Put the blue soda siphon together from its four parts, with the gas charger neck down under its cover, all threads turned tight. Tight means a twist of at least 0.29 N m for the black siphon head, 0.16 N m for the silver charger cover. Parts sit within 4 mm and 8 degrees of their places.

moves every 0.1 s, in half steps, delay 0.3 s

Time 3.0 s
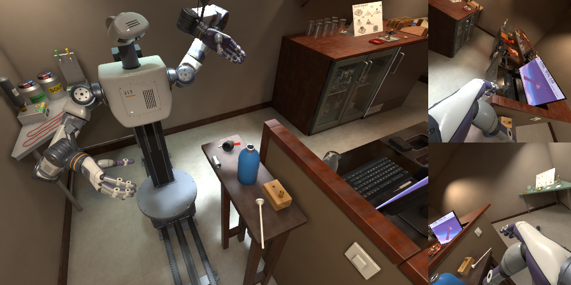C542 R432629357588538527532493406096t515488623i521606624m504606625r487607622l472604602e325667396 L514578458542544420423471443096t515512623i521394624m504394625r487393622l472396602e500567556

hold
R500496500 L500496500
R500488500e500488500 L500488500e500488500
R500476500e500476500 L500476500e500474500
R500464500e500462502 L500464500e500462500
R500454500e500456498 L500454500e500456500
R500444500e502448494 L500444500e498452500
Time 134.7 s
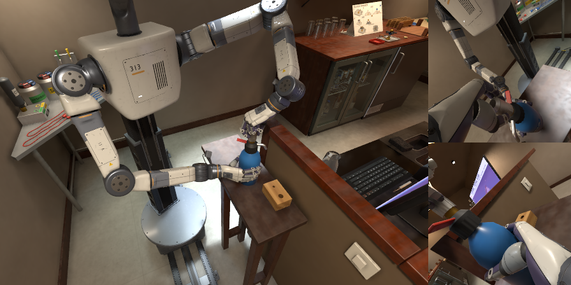C542 R533679415573508568568500427089t515497625i521603624m504599626r488600623l472605601e411651369 L533638414500600500600500504024t518474624i523434625m505436625r490457556l478458551e553547479

Rt500498500i500502500m500502500r500502500l500502499 Lt500502500i500498500m500498500
Rt500497499i500504499m500504500r500504499l500505497 Lt500504500i500496500m500496500
Rt500494497i500508496m500511496r500511495l500510493 Lt499509500i500489500m500489500r500501502l500501501
Rt500486492i500513492m500515493r500514492l500510492 Lt498511500i500489500m501485500r500500504l500501503
Rt497485491i500510494r500510495l500506495 Lt497507500m501490500r500501505l500501503
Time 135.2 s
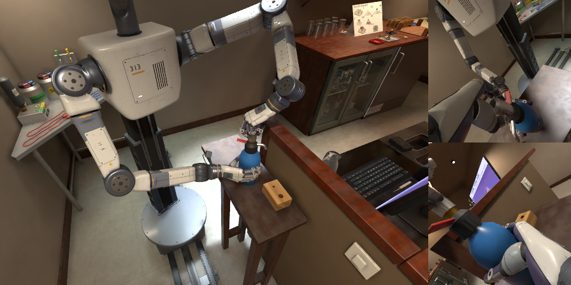C542 R533679415573508568568500427095t515493624i521606624m504601626r488602623l472605601e411650369 L533638414500600500600500504027t519476624i523433625m504435625r490457556l478458551e553547479

Rt499486491i500503498r500505497l500499500 Lm501496500r500501503l501501506
Rt501496499r500502499l500498502 L500500500m501500500r500503504
Rt502502502 Lr500502504l501501504
Rt501504503
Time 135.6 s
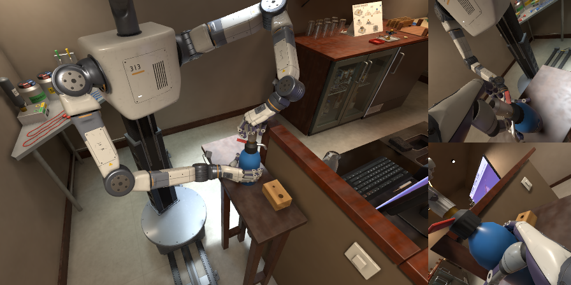C542 R533679415573509568568500427096t514478617i521618617m504615620r488615616l472616593e411650369 L533638414500600500600500504050t517486624i523422625m505420625r490458560l478459554e553547479

Rt501503501 Lr500500502
hold
Rt500501500
hold
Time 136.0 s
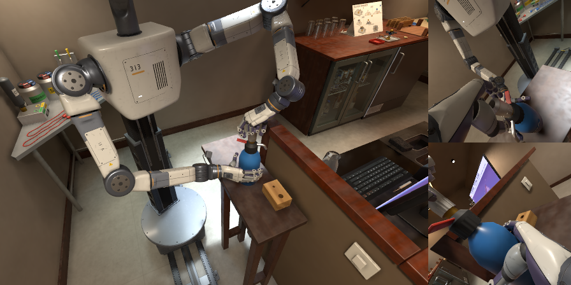C542 R533679415573509568568500427096t515476617i521617618m504617619r487617615l472614595e412650369 L533638414500600500600500504051t515486624i523421625m506420625r490460565l479461559e553547479

hold
L500488500
L500466500
R493500493 L500446500
R481500482 L500434500
R468500469 L498434500
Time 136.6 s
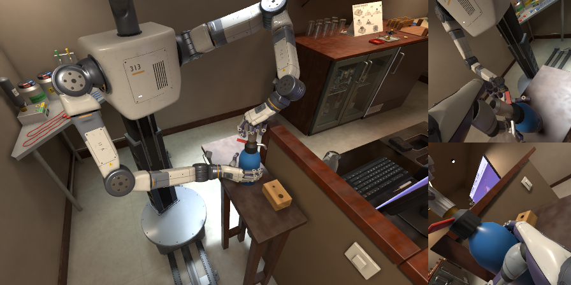C542 R533679415573509568568500427096t515478617i521617618m504617619r487617615l472614595e412650369 L533635414500600500600500504051t515486624i523421625m506420625r490460565l479461559e552545480

R459500461 L498438500
R455500458 L500450500
R457500460 L500462500
R461500463e471482461 L500476500
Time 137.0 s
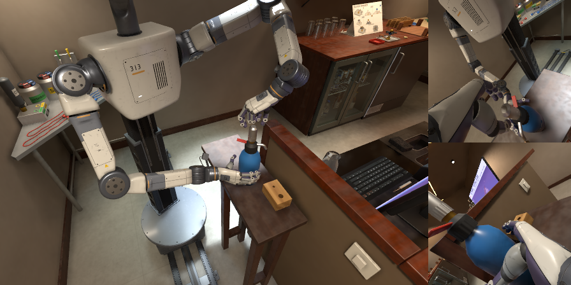C542 R528679410573509568568500427096t515478617i521617618m504617619r487617615l472614595e406650364 L533622414500600500600500504051t515486624i523421625m506420625r490460565l479461559e550540483

R467500467e477482464
R474500474e480486474
R481500482e483494485
R489500489
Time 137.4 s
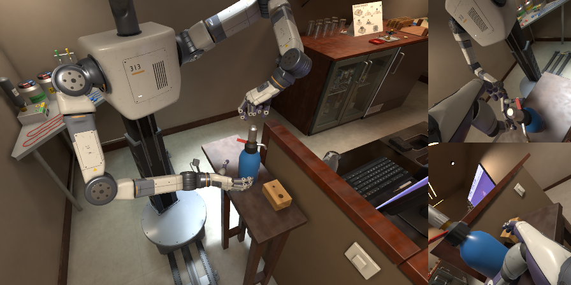C542 R519679402573509568568500427096t515478617i521617618m504617619r487617615l472614595e399647357 L533616414500600500600500504051t515486624i523421625m506420625r490460565l479461559e549537485

R494500496
hold
hold
hold
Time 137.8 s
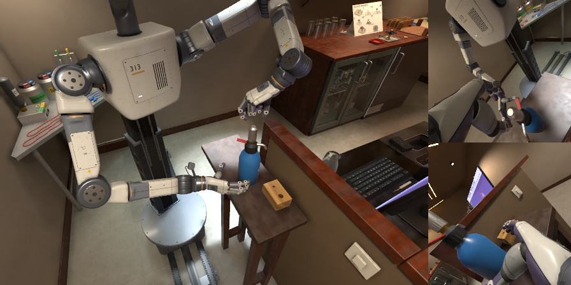C542 R517679399573509568568500427096t515478617i521617618m504617619r487617615l472614595e397646355 L533616414500600500600500504051t515486624i523421625m506420625r490460565l479461559e549537485

hold
hold
hold
hold
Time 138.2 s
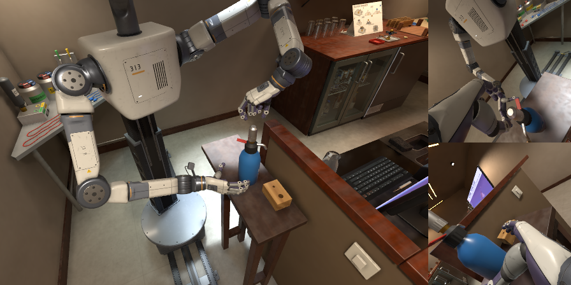C542 R517679399573509568568500427096t515478617i521617618m504617619r487617615l472614595e397646355 L533616414500600500600500504051t515486624i523421625m506420625r490460565l479461559e549537485

hold
hold
hold
hold
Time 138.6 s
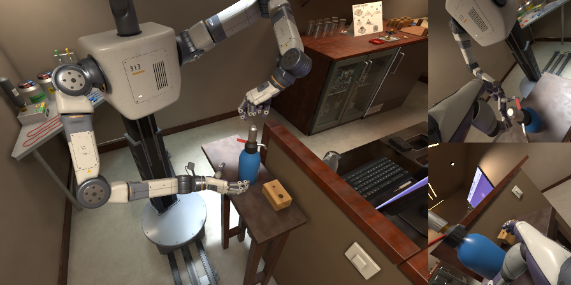C542 R517679399573509568568500427096t515478617i521617618m504617619r487617615l472614595e397646355 L533616414500600500600500504051t515486624i523421625m506420625r490460565l479461559e549537485

done
